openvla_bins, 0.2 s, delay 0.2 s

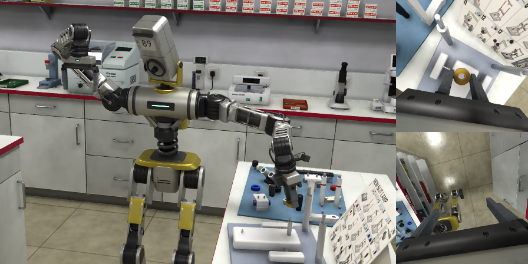R -448 -171 1828, -4 96 28, -98 -8 15, 110. L 323 238 1643, 22 92 33, 24 28 -93, 37. Base. Camera 846, 4 -96 -28

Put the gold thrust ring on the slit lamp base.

128 128 128 128 128 128 255 127 135 127 128 128 128 0 128 128 128
